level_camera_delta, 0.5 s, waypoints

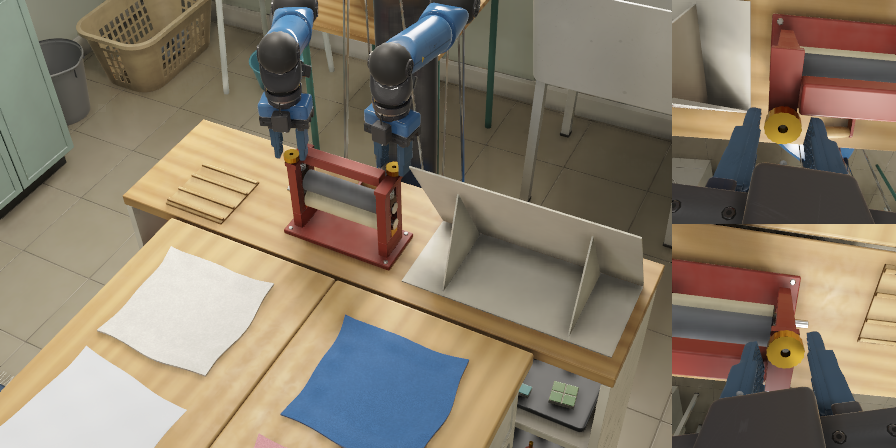R -166 1131 1412, 0 100 -1, -98 0 21, 39. L 32 1130 1356, 0 100 0, -81 0 59, 39. Base. Camera 1342, -5 69 73, 100 7 0

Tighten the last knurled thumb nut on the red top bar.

R500500500501375501500 L500500500500375500500 B500500500
